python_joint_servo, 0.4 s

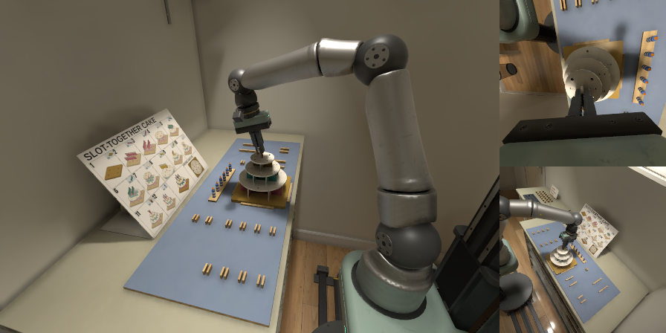R joints 66 24 45 90 -21 88 73, 416 -271 176, -25 1 -97, 97 -1 -25, 3. Torso joints 420. Base. Camera 275 419 518, 22 -84 -50, -97 -23 -3
arm.servo_j([1.151, 0.416, 0.792, 1.563, -0.375, 1.535, 1.281])
arm.gripper.move(0.003)
torso.move(0.420)
base.move(0.000, 0.000, 0.000)

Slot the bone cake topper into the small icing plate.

arm.servo_j([1.243, 0.339, 0.815, 1.652, -0.297, 1.384, 1.219])
arm.gripper.move(0.000)
